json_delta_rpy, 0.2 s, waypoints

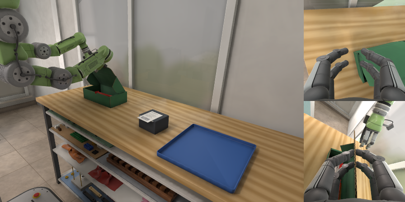R 630 36 243, 34 82 -46, 80 0 60, 0, tips 18 -4 145, 18 8 146, -18 7 146, -18 -5 145. L 745 185 184, 31 -27 -91, -24 -95 20, 30, tips 19 23 146, 18 -23 147, -18 -23 147, -18 23 147. Base. Camera -180 -1052 508, 75 56 -36, 61 -79 3

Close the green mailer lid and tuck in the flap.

{"right": {"position": {"x": -0.3, "y": 0.4, "z": -1.1}, "rotation": {"roll": 0.0, "pitch": 0.1, "yaw": 0.1}, "thumb": {"thumb_x": 0.0, "thumb_y": 21.6, "thumb_z": -13.8}, "index": {"index_x": 0.0, "index_y": -34.0, "index_z": -21.9}, "middle": {"middle_x": 0.0, "middle_y": -35.9, "middle_z": -24.2}, "ring": {"ring_x": 0.0, "ring_y": 32.0, "ring_z": -22.8}}, "left": {"position": {"x": 7.6, "y": -54.0, "z": -3.4}, "rotation": {"roll": -1.3, "pitch": 2.6, "yaw": 0.7}, "thumb": {"thumb_x": 0.0, "thumb_y": -0.7, "thumb_z": 0.0}, "index": {"index_x": 0.0, "index_y": 0.6, "index_z": 0.0}, "middle": {"middle_x": 0.0, "middle_y": 0.7, "middle_z": 0.0}, "ring": {"ring_x": 0.0, "ring_y": -0.2, "ring_z": 0.0}}}
